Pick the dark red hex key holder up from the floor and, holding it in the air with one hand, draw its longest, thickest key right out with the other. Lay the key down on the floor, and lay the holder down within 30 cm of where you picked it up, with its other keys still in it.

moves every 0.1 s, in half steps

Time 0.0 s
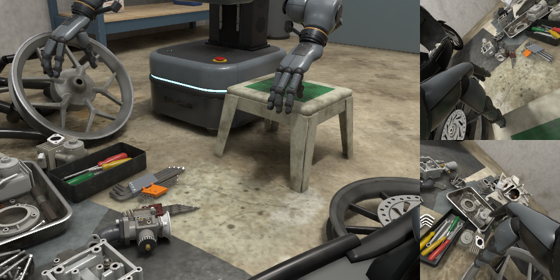C525 R408561497500600499437499422096t517487622i529606624m506607625r482607621e388508600 L546573468500600500563499578096t517513622i529394624m506393625r482393621e589539569

hold
Lm500502500
Lm500519499r501511502
Lm500544486r504542495
Li500501500m500555464r505563468
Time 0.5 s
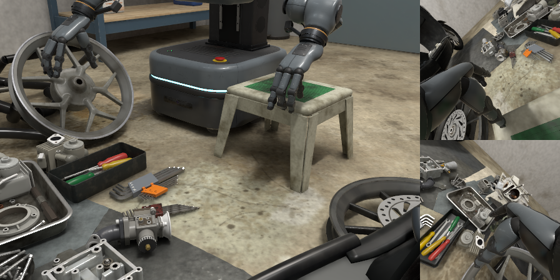C525 R408561497500600499437499422096t517487622i529606624m506607625r482607621e388508600 L546573468500600500563499578086t517513622i529394624m506426618r485421621e589539569

Lm500542457r504552450
Lr501525456
Lm500505486
Lm500502493r500501493
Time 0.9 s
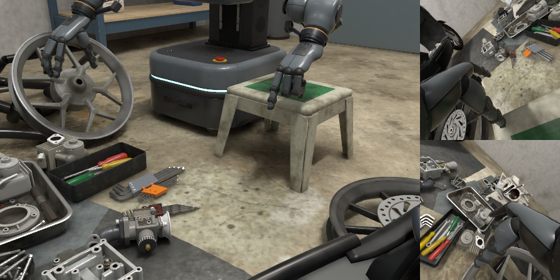C525 R408561497500600499437499422096t517487622i529606624m506607625r482607621e388508600 L546573468500600500563499578071t517513622i529395624m506456579r487461571e589539569

Lm500500495r500500495
Lr500499496
Rr501490501
Rr504458495
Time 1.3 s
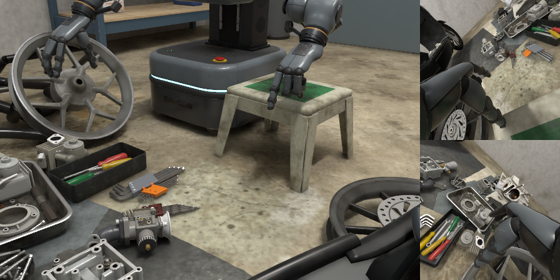C525 R408561497500600499437499422096t517487622i529606624m506607625r483601622e388508600 L546573468500600500563499578071t517513622i529395624m506456575r487460567e589539569

Rr505437468
Rr504448448
Rr501476454
Rr500496476
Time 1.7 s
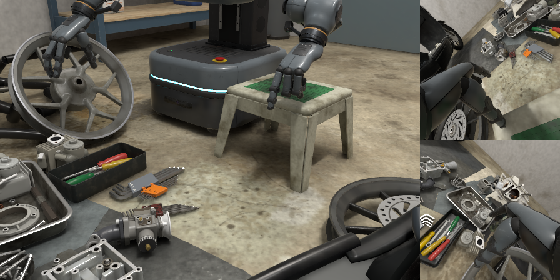C525 R408561497500600499437499422096t517487622i529606624m506607625r487540572e388508600 L546573468500600500563499578071t517513622i529395624m506456575r487460567e589539569

Rr500500492
Li500501501
L492492497t500494502i499511502
L481478492t500489502i498517502
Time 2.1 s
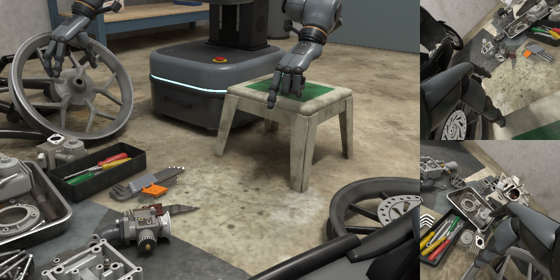C525 R408561497500600499437499422096t517487622i529606624m506607625r487540567e388508600 L545571468500600500563500578065t517510623i528402625m506456575r487460567e589539569

L461468486t500488501i499514500
L444462480t500488500i499509499
L432460474t500490500i499509500
L429462472t500488500i500505500
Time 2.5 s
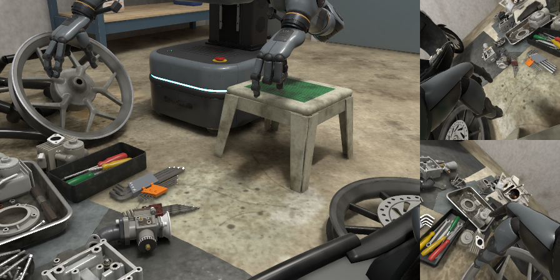C525 R408561497500600499437499422096t517487622i529606624m506607625r487540567e388508600 L532563463501600500563499578043t517495624i527416625m506456575r487460567e587540558

L438470475t500495500i500505500
L452480481t500497500
L469490487t500498500
Li500501500
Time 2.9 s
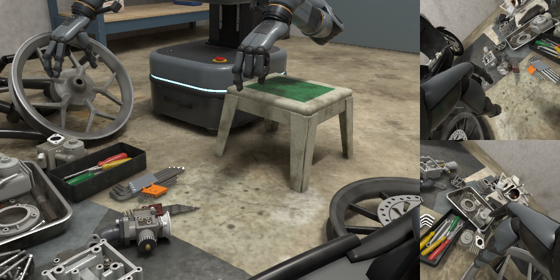C525 R408561497500600499437499422096t517487622i529606624m506607625r487540567e388508600 L523560459501600500563499578036t517490624i527419625m506456575r487460567e584541548

Lt500497500
L500500502t500499500i500504500
Lt500501500i500501500
L498500500t500499500i500502500
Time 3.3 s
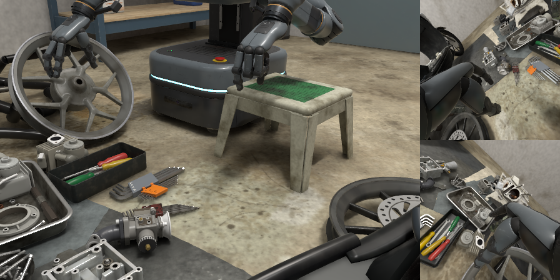C525 R408561497500600499437499422096t517487622i529606624m506607625r487540567e388508600 L523560459500600500563499578033t517489624i526422625m506456575r487460567e584541548

L490502501502500502500i500498500
L474504501504500504500
L455506503507498507500e488502481
L437508505509498507500e487500470
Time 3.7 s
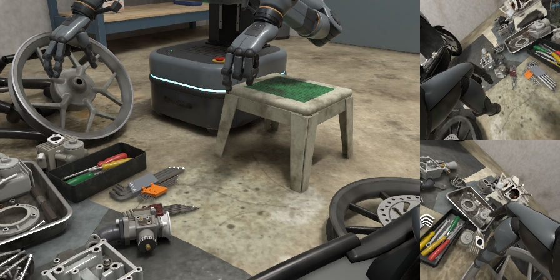C525 R408561497500600499437499422096t517487622i529606624m506607625r487540567e388508600 L517560460497600504562499578033t517488624i527420625m506456575r487460567e582541546

L422512509513498510500e482500466
L410512514515498510500e478500459
L399514519517496510500e473498455
L393516524519494510500e469494450
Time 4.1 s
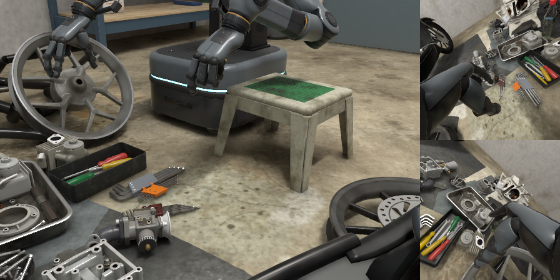C525 R408561497500600499437499422096t517487622i529606624m506607625r487540567e388508600 L494564464490598517560493579033t517488624i527420625m506456575r487460567e577541537

L390516530519494508500e468490446
L389518536520492504500e464488444
L393522538520490500500e460482441
L401526541518488498500e460476441
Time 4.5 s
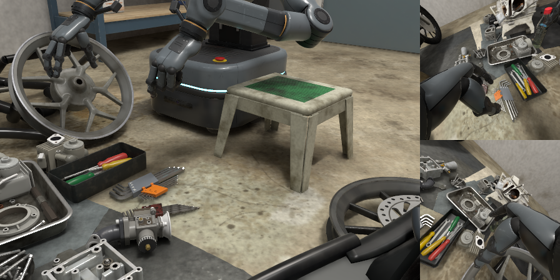C525 R408561497500600499437499422096t517487622i529606624m506607625r487540567e388508600 L470568472487594531555481581033t517488624i527420625m506456575r487460567e568538524

L413530541517484494500e460472441
L428536536515480492500e460466443
L441540528511476489500e462460445
L456542517508472487500e464456448
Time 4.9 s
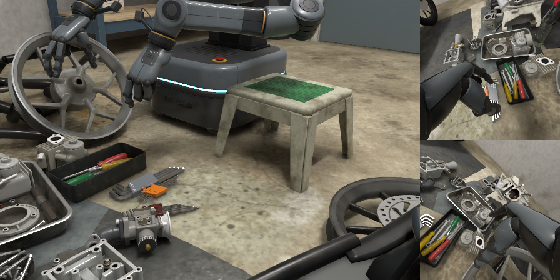C525 R408561497500600499437499422096t517487622i529606624m506607625r487540567e388508600 L455577480489592538539469587033t517488624i527420625m506456575r487460567e559531511

L473544507504468486500e465452450
L491542493498466486500e469448454
L505540476494464485500e472444459
L518536462489462487500e476446465
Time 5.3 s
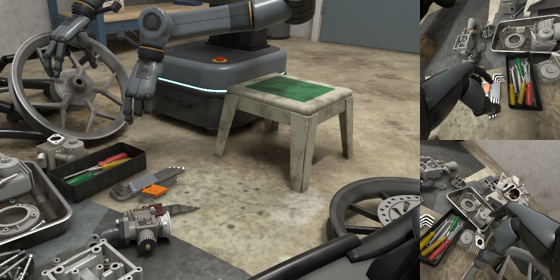C525 R408561497500600499437499422096t517487622i529606624m506607625r487540567e388508600 L454586477490594533511468594033t517488624i527420625m506456575r487460567e552519501

L528530451485462488500e477446469
L535522441483462490500e481446474
L544512434481462492500e483446476
L548506433481464494500e488450481
